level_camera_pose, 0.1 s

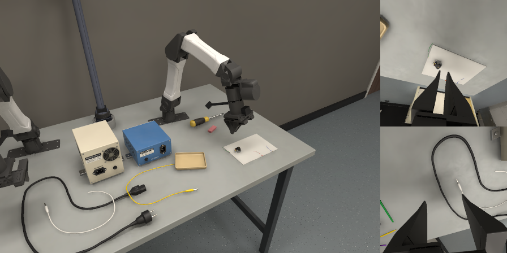R -526 553 533, 2 100 4, 93 -3 36, 75. L 173 597 858, 25 96 -16, 71 -6 70, 15. Camera 680, 0 56 83, 100 0 0
R368638383502600504593497536075 L543649464525596484571494570015

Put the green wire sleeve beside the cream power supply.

L540652458527594480566497575015
